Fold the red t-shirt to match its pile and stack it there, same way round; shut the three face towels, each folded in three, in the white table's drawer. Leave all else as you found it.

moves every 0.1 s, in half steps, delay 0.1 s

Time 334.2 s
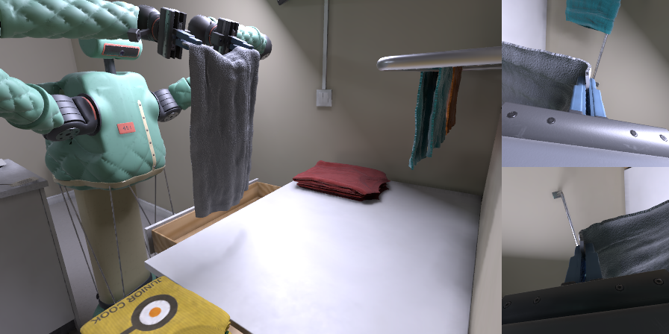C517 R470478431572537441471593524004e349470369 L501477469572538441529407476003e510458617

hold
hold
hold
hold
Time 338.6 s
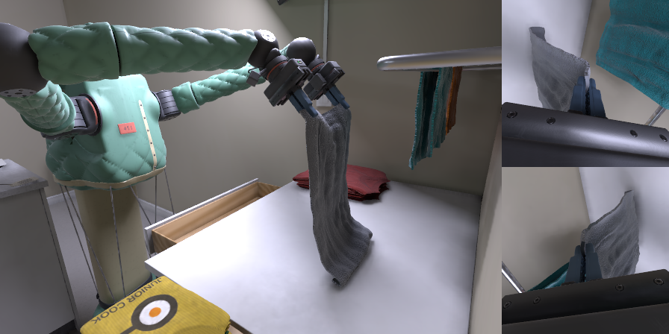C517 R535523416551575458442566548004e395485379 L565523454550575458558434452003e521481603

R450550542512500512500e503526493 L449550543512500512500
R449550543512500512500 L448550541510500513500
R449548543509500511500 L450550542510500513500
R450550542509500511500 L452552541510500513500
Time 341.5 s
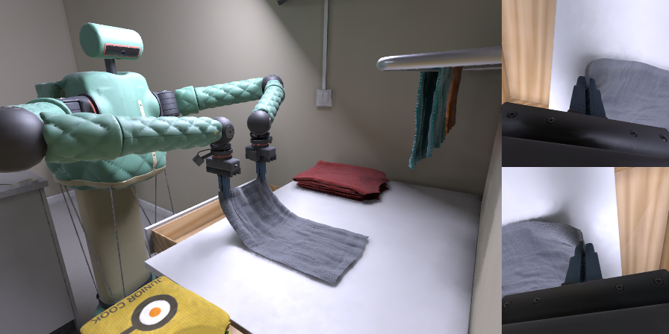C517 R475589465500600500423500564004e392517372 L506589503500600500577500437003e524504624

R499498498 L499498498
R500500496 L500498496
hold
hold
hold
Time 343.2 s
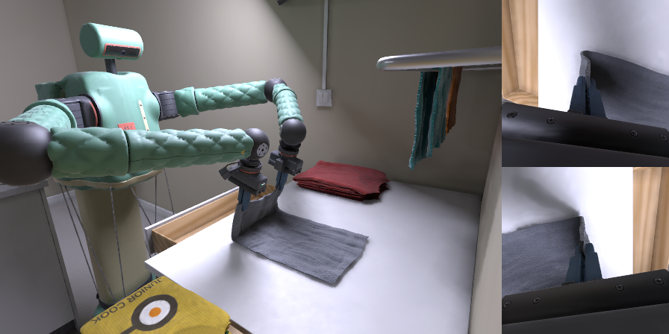C517 R490594449479596518426472561004e395525373 L523594489478596517574528439003e526509602

R528518473511500514500 L528518473513500513500
R528520476510500513500 L527520475510500513500
R527526475512500512500 L525526476510500513500e495534426
R526528477512500512500 L526528477510500513500
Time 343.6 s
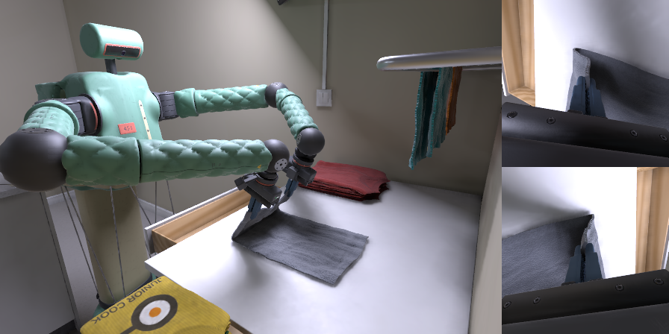C517 R497598443468591526430459558004e400528376 L529598483468591526571541442003e527514590

R524532478510500513500 L526530477512500512500
R526532477510500513500 L524532478512500512500
R525532480510500513500e546530533 L525532480512500512500
R524530481510500513500 L524532481510500513500
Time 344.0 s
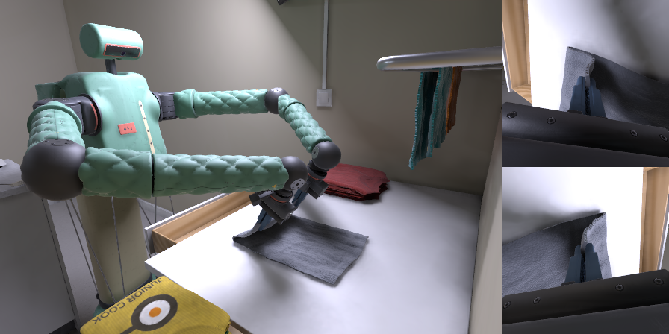C517 R503606438459585534434447554004e407536381 L536605477459585533566553446003e525522575

R524530481509500511500 L522530482509502511500
R522532482509500511500 L520530483509502511500
R517528485507500508500 L517526485508500509500
R511518491504500507500 L512522488506500506500e477534435
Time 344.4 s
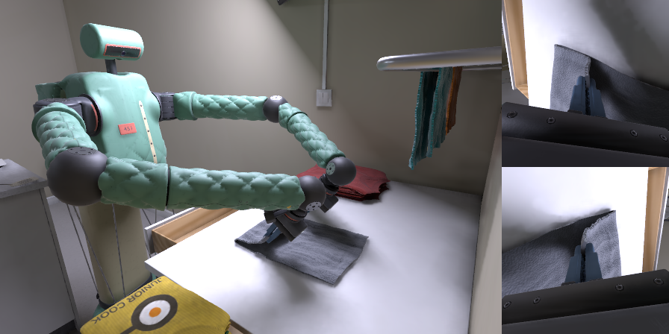C517 R508612434453579539439439550004e412540385 L540612473453579539561561449003e523528566

R505508497502500503500 Le484520451
L501498502
hold
hold
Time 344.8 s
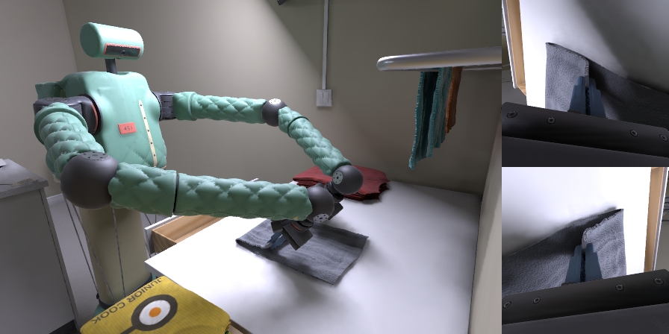C517 R510615432450576541441436549004e415542388 L542615472451577541559564451003e521530561

hold
hold
hold
L498498504
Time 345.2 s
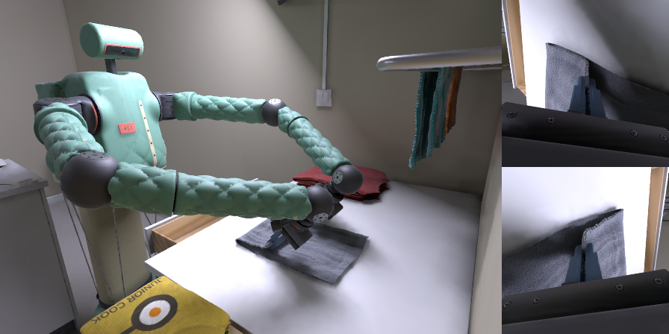C517 R510615432450577541441436549004e415542388 L542615472451577541559564451003e521530561

hold
hold
L499498503501500502500
hold
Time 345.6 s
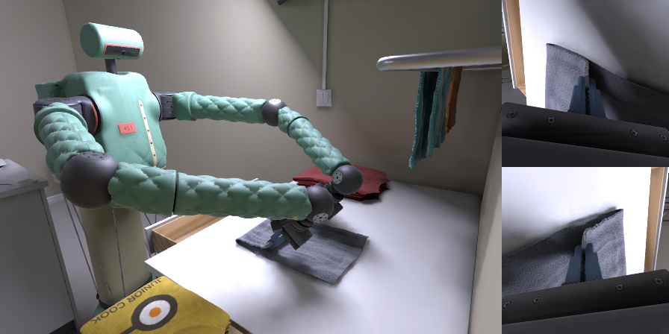C517 R510615432450577541441436549004e415542388 L542615472451577541559564451003e521530561

R500500500500500500505 L500500500500500500510
R503506498 L503504498500500500506
R507506496500500500518 L505506497500500500519
R507502496 L505502497
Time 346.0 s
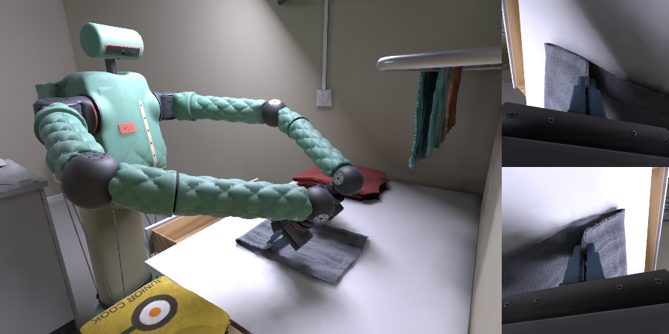C517 R510616432450577541441436549008e415543388 L543616472450577541559564451008e521531560

R509488492498500497510 L508490493498500497524
R513472487494500494500 L513474487496500493500
R524458478492500491509 L524458478492500491509
R537444468490500487500e532470518 L539444467490500487500
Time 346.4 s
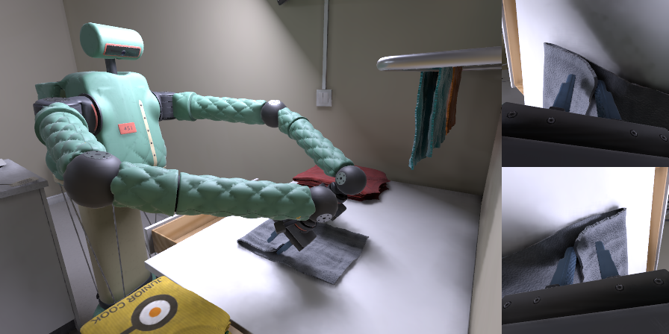C517 R513615430452578540440438550032e416542389 L545615470452578540560562450032e521530559

R544450461486500485500e531466521 L544448461486500485500
R548466459480500479500 L546466460480500479500
R546484460477500474500 L544484461477500474500e490490468
R546490460476500472500 L546490460476500472500
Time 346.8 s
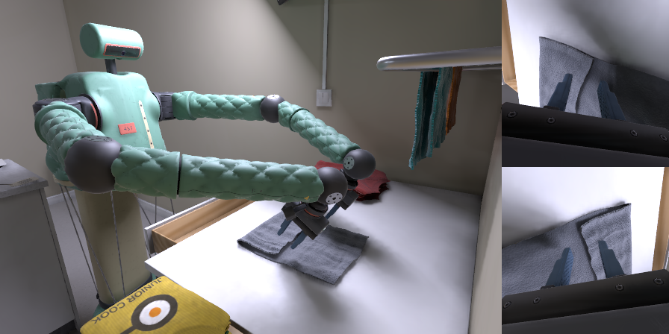C517 R522606422461586532433450555041e418533389 L554606462461586532566550445040e520525556

R547490458476500472503 L547492458476500472503
R547496458477500474500 L550496458476500472500
R552502455477500474500 L553502456476500472500
R555512452477500474500e528504523 L555512452477500474500e482522455
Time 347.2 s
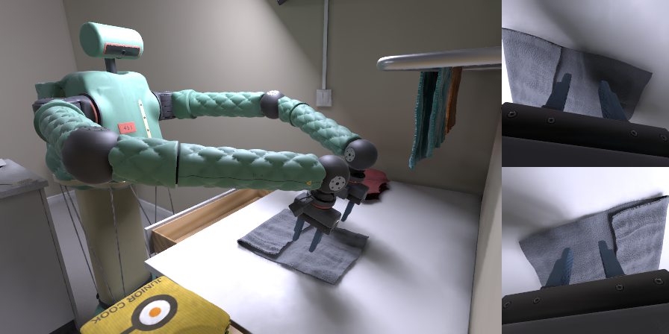C517 R532605413479596517426473561042e418529389 L565605453479596517574527438043e520521556

R552528455478500476500e530512526 L550530456480500475500
R543546462481500476500e525528522 L541546464481500476500
R526556477485500483500e521536523 L526554477485500483500
R510552489492500491500 L509552492
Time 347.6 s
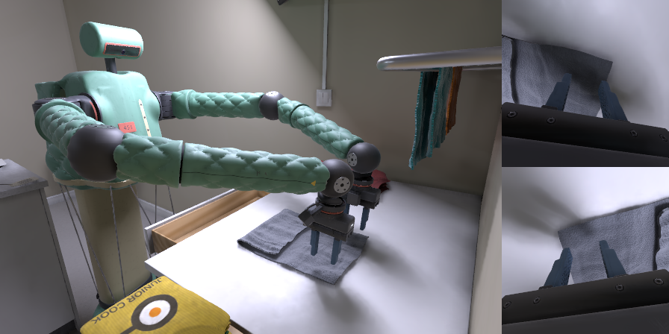C517 R544613403498600502423497563044e420531391 L576612443498600502577502436043e519525552

R502530499 L502530499
L498514504
R498498504
hold
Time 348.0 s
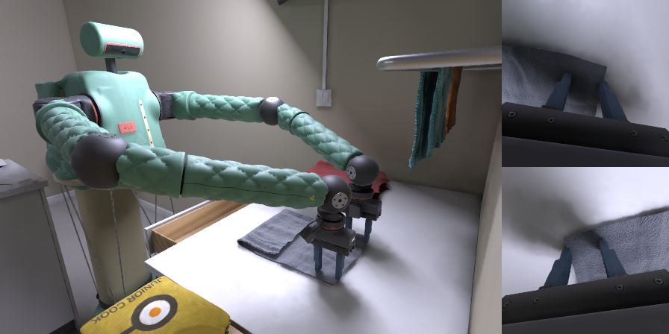C517 R544619403500600500423500563044e420533391 L577619442500600500577500436043e518527551

hold
L497498502
hold
R500496504
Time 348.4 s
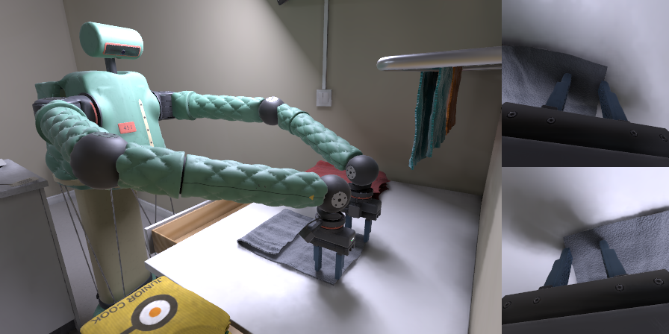C517 R544619403500600500423500563044e420533391 L577618442500600500577500436043e518527551

hold
hold
hold
R498502501 L499502503
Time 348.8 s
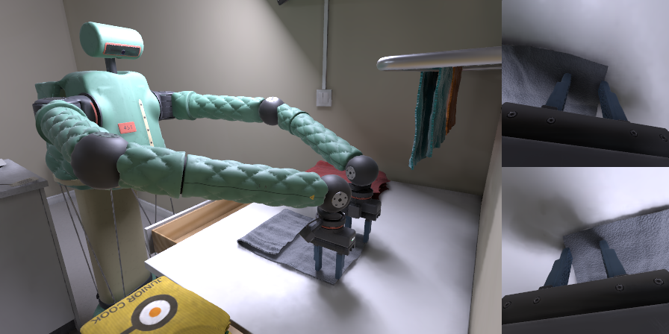C517 R545619403500600500423500563044e420533391 L577619442500600500577500436043e518527551

R498508501 L499508503
R498512504 L499512503
R498510504 L499510503
R499506503 L498506504
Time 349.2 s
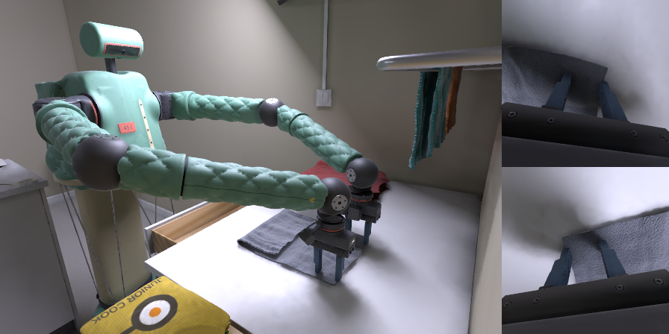C517 R544620403500600500423500563044e421534391 L577620442500600500577500436043e518529551

R499506503
hold
L499506503
R499506503500500500495 L499506503500500500496
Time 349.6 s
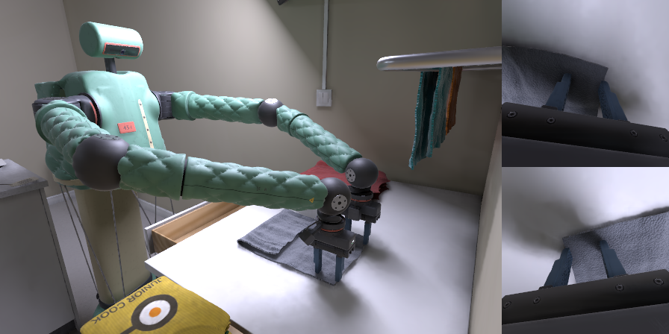C517 R544621403500600500423500563044e421534392 L577620442500600500577500436043e518529550

R498506504 L498506504
R494506506500500500490 L494506506500500500495
R492506507 L494506509
R492506507500500500496 L494506509500498500495
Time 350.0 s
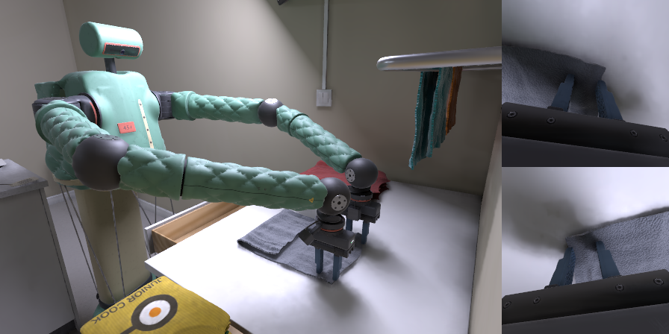C517 R544621403500600500423500563034e421534392 L576620442500600500577500436034e518529550

R492506507 L494506509
R492506507500500500495 L492506507500500500495
R492506507 L494506509
R492506507498500501495 L494506509500500500495
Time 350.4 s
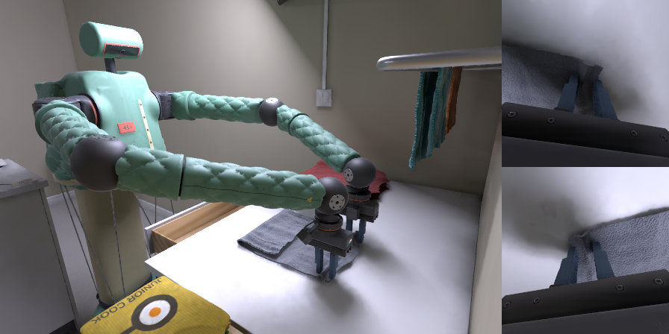C517 R543621404500600500423500563025e420534391 L576620443500600500577500436024e518529552

R492506507 L494506509
R492506507500500500495 L492506507500500500495
R492506507 L491506508
R491506505500500500493 L494506509500500500493
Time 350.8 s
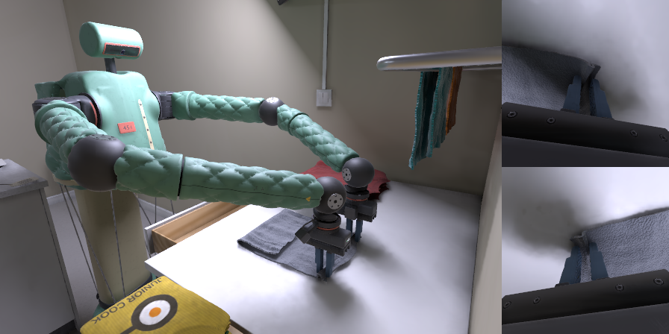C517 R542621405500600500423500563015e419534390 L574620444500600500577500436014e519528554

R491506508500500500493 L492506510500500500493
R491506508 L492506510
hold
R493506504
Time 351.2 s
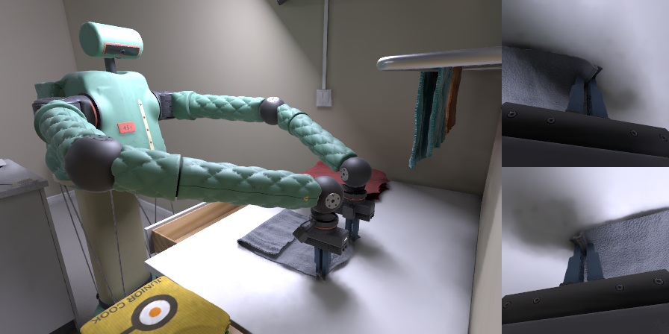C517 R541621406500600500423500563007e418534389 L573620445500600500577500436007e520528555

hold
hold
hold
R492496507497500499500e513502511 L494496509498500497500
R487486510495500496500 L490486511494500494500
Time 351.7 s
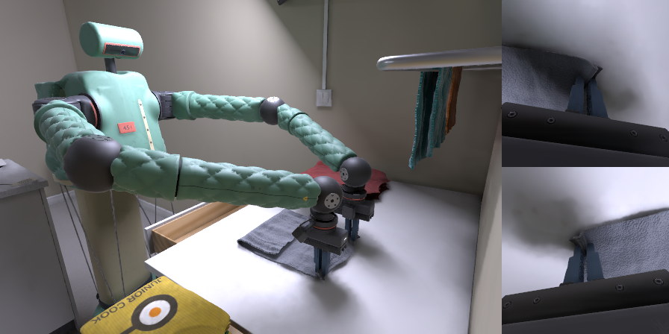C517 R541621406501600500423500563007e418534389 L573620445500600500577500436007e520528556

R483470515492500491500 L484470517492500491500e509486523
R478454518490500487500 L480456521491500489500
R474448523490500487500 L474446523490500487500
R472450524490500487500 L472452524488500488500e509474539
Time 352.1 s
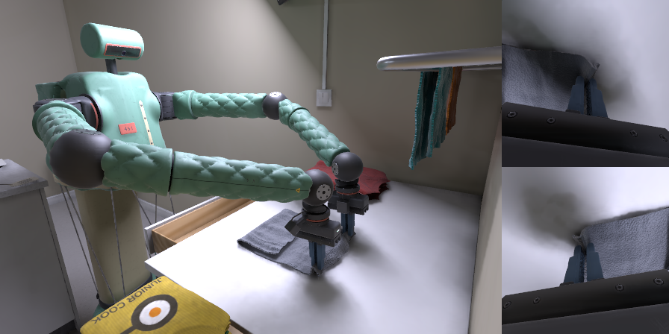C517 R538616408506600495423508563006e413529385 L571616447506600495577492437006e523522565

R473458525488500488500 L473458525488500488500e508474540
R471462525488500488500 L472462527488500488500
R472466527490500487500e488482491 L470466528490500487500
R467470527489500486500 L468468529490500487500
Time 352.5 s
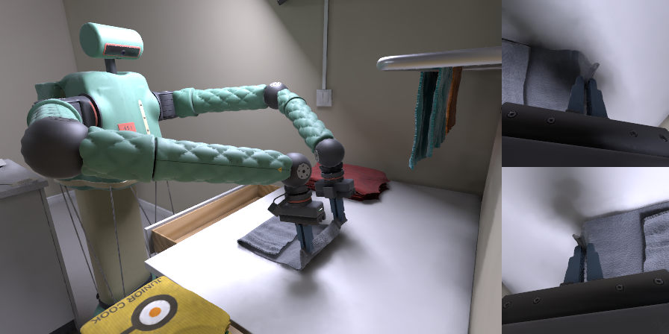C517 R532607413516598487424520562006e406522380 L565607452516598487576480438006e525512577

R465470531487500487500 L465470531487500487500
R463472532487500487500 L463472532487500487500e503484540
R463476532489500486500 L464478533486500485500e502484538
R463480532488500484500 L463480532488500484500
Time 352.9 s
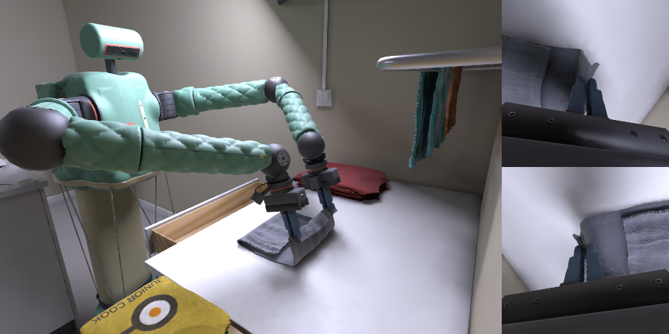C517 R524600419527594478427535559006e399517375 L557600459527594478573465441006e526504592

R462488534486500485500 L460490534489500486500
R463498532487500487500 L463498532487500487500
R463508532487500487500e500510500 L464506533486500485500
R461514533486500485500e499510498 L461512533486500485500
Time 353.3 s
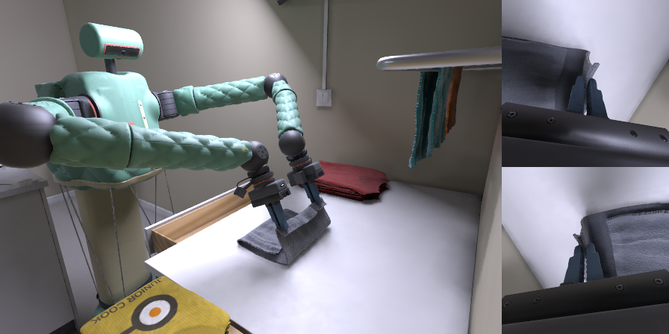C517 R518599425536589471432546556006e396516374 L550599465536589471569454444006e526503599

R461516533485500483500 L461518533486500485500
R465518531488500484500 L464518529486500485500
R464528529489500486500 L465528531489500486500
R469524526487500487500 L469524526489500486500
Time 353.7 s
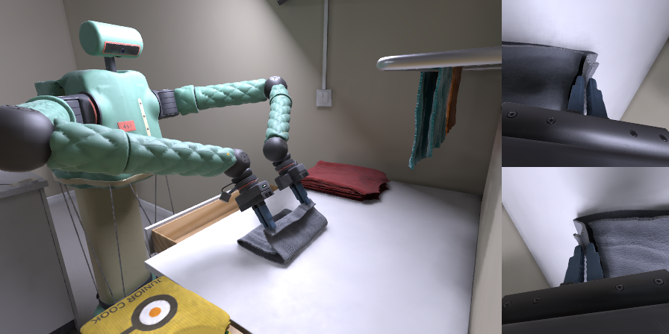C517 R510603432546581463438559551006e394518373 L542603471545581462563441449006e526508608

R469530526487500487500 L469532526489500486500
R471532525490500487500e515534510 L471532525490500487500
R476528519492500491500e514526508 L476526519492500491500e501540509
R483520515493500492500 L483522515493500492500
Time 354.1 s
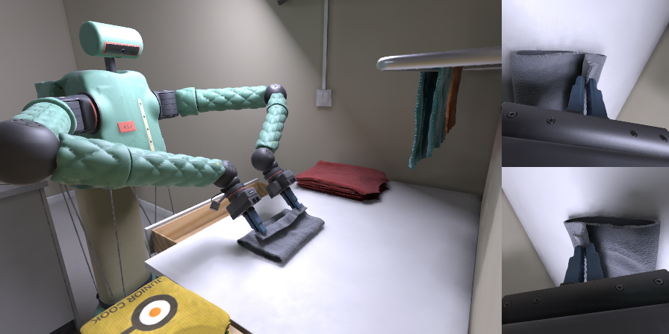C517 R504609437553573456444569546006e395524373 L536609476553573456556431454006e526517614

R492506507 L491508505
hold
hold
hold
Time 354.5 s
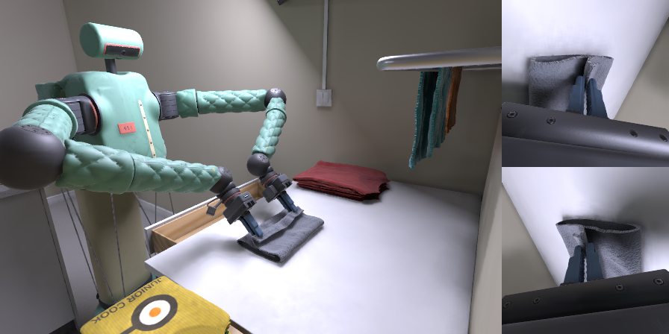C517 R502612438556569454446572544006e396526374 L534612478555570454554428456006e526520615

hold
R497498499
L496496500
hold
R497498499
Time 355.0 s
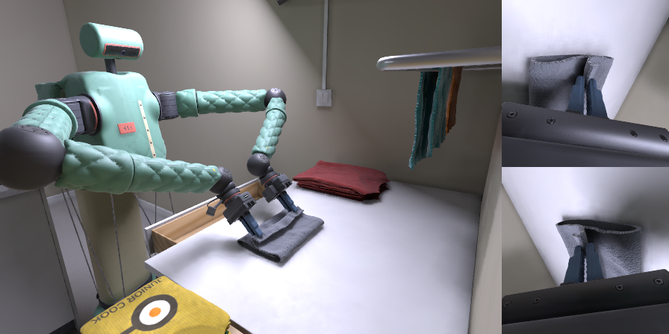C517 R502612438556570454446572544006e396527374 L534612478555570454554428456006e526520615

hold
hold
R491500505498500497500 L494502506497500495500
R487504510494500494500 L487504510494500494500
R485508514493500492500 L485508514493500492500
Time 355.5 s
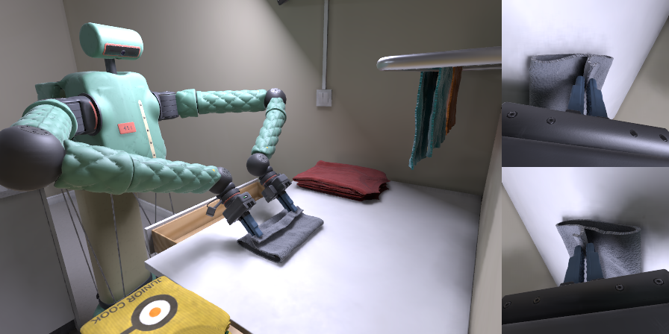C517 R501612438556569454447572544006e396527374 L534612478556569454553427456006e526521616

R487506513493500492500 L486504511493500492500
R489504509 L489504509
L495500503
hold
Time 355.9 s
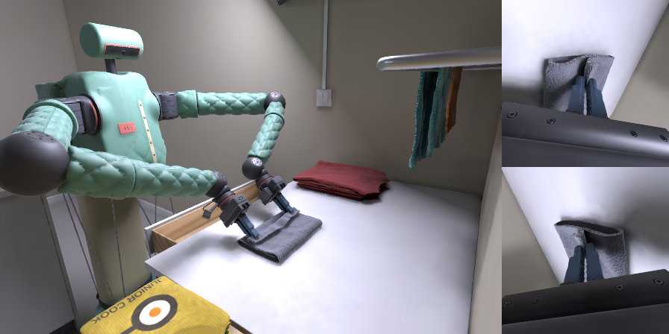C517 R499614441559564451450576541006e397530374 L531614480559564451550423459006e526525618

hold
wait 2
R497496499500500500509 L498496501500500500509
R497496502 L497496502e501498490
R495496503499500498519 L493496504500500500519e501496490
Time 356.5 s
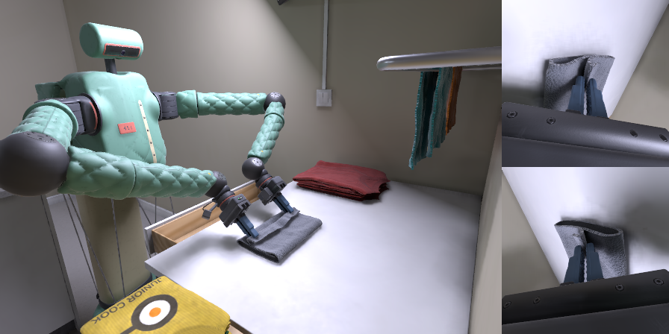C517 R499614440559565451450576541009e397530374 L531614480559564451550424459007e526525618

R491496505 L490494506
R486494508500500500508 L487494510500500500507
R482488516504500502500 L482488513503500501500
R477484521506500506504 L476484519505500504505
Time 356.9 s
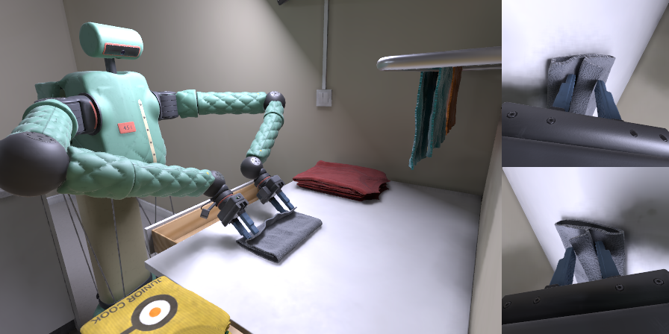C517 R497613442559564452450577541033e396530374 L529613482559565451550424459032e526524619

R471474525508500509500e500488500 L468474524508500509500
R462466530510500513504e500478500 L464466529510500513504
R464464526512500516500 L467464527514500515500
R473470521516500518500 L474468523516500518500
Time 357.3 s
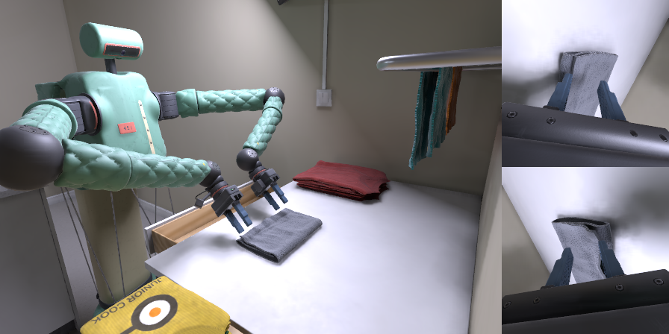C517 R490608447554571456445570545041e395526373 L523608487554571455555430455041e525519622

R484476512520500521500 L484474512520500521500
R488480507522502524504 L488480507522500524504e500446477
R491482505524500528500 L491482505524500528500
R493484504524500528500 L493482504524500528500
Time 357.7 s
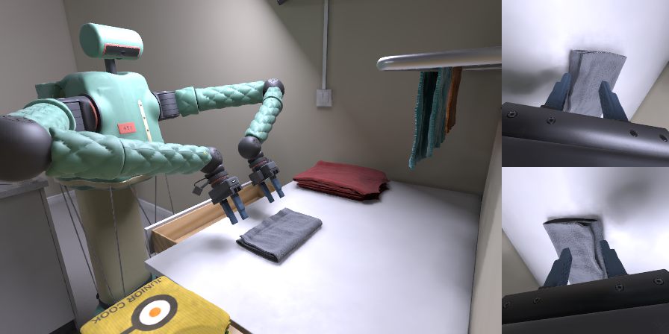C517 R487604450541585466435553554045e392522372 L520604489541585466565447446045e525509621

R495486503519500524500e500488500 L495486503519500524500e501480478
R497490502515500517500e503492501 L495490503515500517500e501482474
R498494504508500509500 L498494504509500511500e501492478
hold
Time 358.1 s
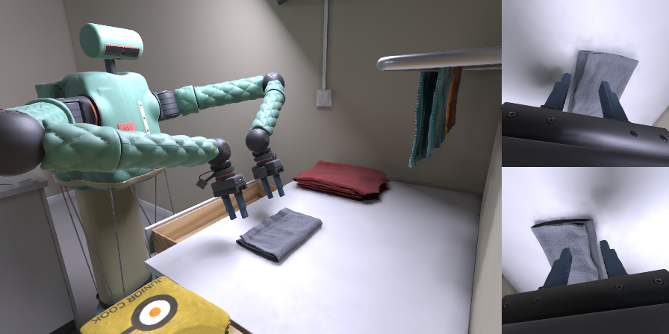C517 R487602450527594478428535560045e391518371 L519601490527594478572465440045e524501617

hold
R497498499500500500500
R499498498 L497498499
R505506497502500503500 L500506493503500501500
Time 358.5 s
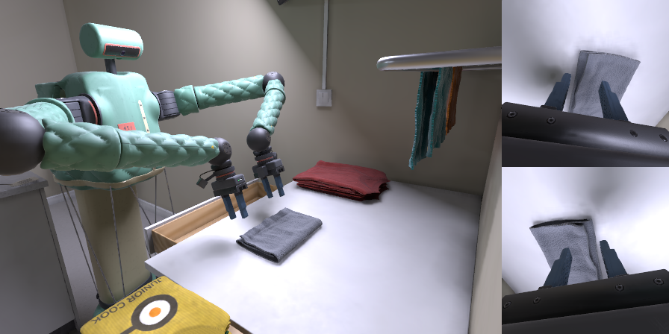C517 R487602450526594478427534560045e391518371 L519601490526594478573466440045e524501617

R512518497506500506500 L505518485506500506500
R520534495511500510500 L509534480509500511500
R525548492513500513500 L512546477511500514500
R520556490511500514500 L511556479513500513500
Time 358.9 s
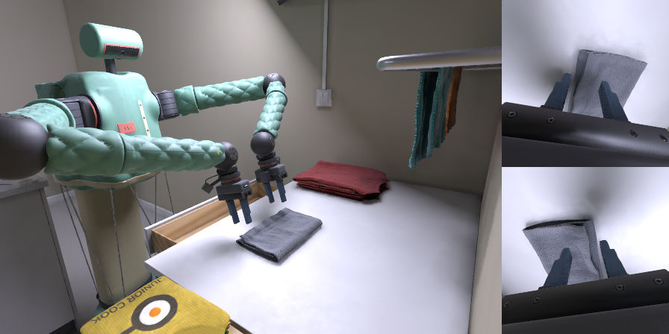C517 R490607449521596483426527561045e392521372 L521607487521596482574473439045e525503613

R514558492509500511500 L508560486509500511500e506534448
R507550496506500506500 L506548494506500506500e504532465
R502536499504500502500 L502534499502500503500e504530479
R498520501 L499520503501500502500
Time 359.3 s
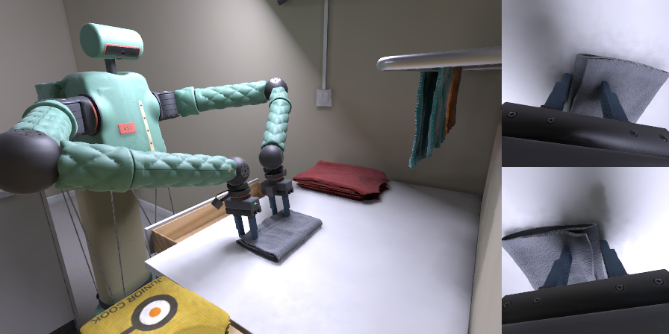C517 R493619448514598489424518563045e395528373 L523619484514598489576482437045e526508605

hold
hold
R497506499500500500503
R497506499500500500497 L498504501500500500497
R499506498 L500504500
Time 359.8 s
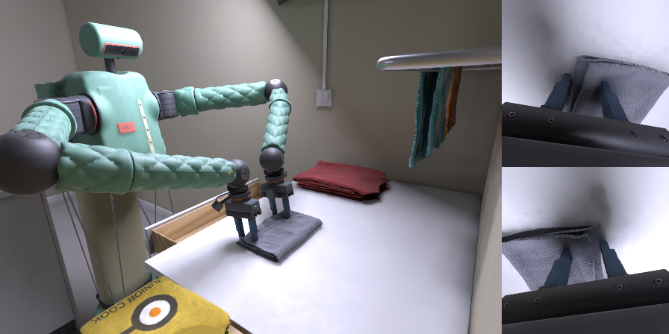C517 R493620448514598489424518563045e395529373 L523620484513598489576482437045e527510604

R501506497498500501492 L502502499500500500492
L503502498
R502504496500500500495 L503502498500500500495
R504504495 L502502496
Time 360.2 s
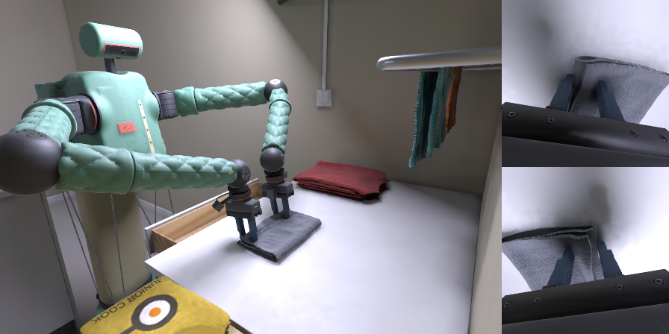C517 R493620447513598489424517562038e396529374 L523620484513598489576482437037e527510604

R502504496500500500495 L501502497500500500495
R502504496 L503502498
R502502496500500500495 L502502499501500502496
R502502496 L503502498
